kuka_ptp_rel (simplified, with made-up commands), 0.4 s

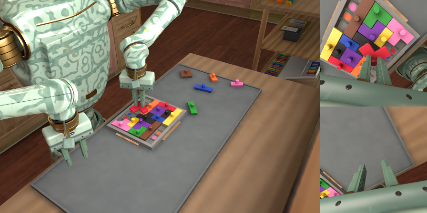R joints 107 67 -96 121 -122 106 41, 434 -301 917, 0 0 -100, -35 -94 0, 34. L joints 119 12 -113 112 122 -79 51, 401 12 888, -1 0 -100, -91 -41 0, 12. Torso joints 248. Base. Camera 929 -578 1491, -47 63 -62, 82 57 -3

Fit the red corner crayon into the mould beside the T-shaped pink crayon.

R: PTP_REL {A1 -0.02, A2 -0.12, A3 -0.02, A4 -0.05, A5 -0.02, A6 0.01, A7 0.07}
L: PTP_REL {A1 1.88, A2 -6.93, A3 -2.06, A4 2.97, A5 -2.44, A6 6.01, A7 22.44}
L: GRIP(10.0)
